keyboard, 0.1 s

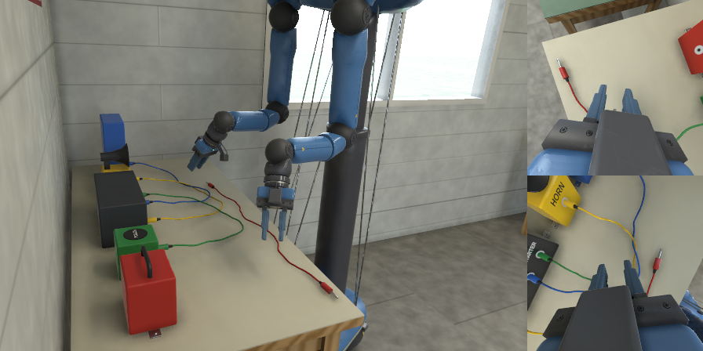R -234 483 1443, -50 83 25, 51 4 86, 32. L 48 485 915, -4 84 -54, -100 1 9, 32. Base. Camera 1405, 2 33 94, 100 -5 0

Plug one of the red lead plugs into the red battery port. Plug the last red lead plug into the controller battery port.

R> d11 f1 w8 e3 L> d19 f1 s3 i1 q4
